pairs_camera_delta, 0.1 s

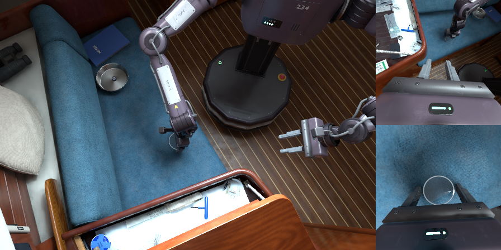R -51 69 1267, -23 34 91, -19 -93 31, 89. L 306 60 892, -67 22 71, 0 -96 29, 36. Camera 1760, -1 -30 -96

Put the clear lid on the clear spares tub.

R: position x=+2 y=+1 z=+0 grip=-7 | L: position x=+0 y=+0 z=+0
